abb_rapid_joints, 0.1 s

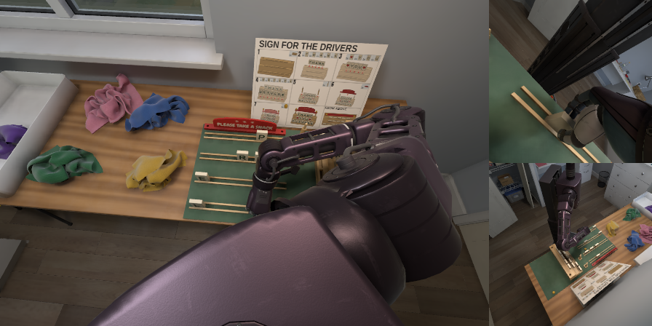R joints 22 64 -68 131 -105 65 90, 199 -144 60, 16 8 -98, -79 61 -8, 25, tips 13 20 104, 20 58 105, 5 58 105, -8 34 55, -18 33 50. Torso joints 735. Base. Head -32 64. Camera 103 -36 654, 37 -23 -90, -53 -85 0
MoveAbsJ [21.7,64.1,-68.1,131.0,-104.9,64.7,89.6], vmax, fine, tool0;
g_MoveTo 25.5;
Set_thumb [12.5,20.3,104.2];
Set_index [20.0,58.3,105.0];
Set_middle [5.2,58.4,105.2];
Set_ring [-8.1,34.1,55.2];
Set_little [-17.7,32.9,49.7];
Set_torso [734.6];
Set_base [0.0,0.0,0.0];
Set_head [-32.0,63.9];

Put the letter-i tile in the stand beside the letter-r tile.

g_MoveTo 21.0;
Set_thumb [12.0,23.8,104.7];
Set_index [19.0,55.3,104.5];
Set_middle [4.2,55.4,104.7];
Set_little [-17.2,32.9,49.2];
Set_base [0.0,0.1,0.0];
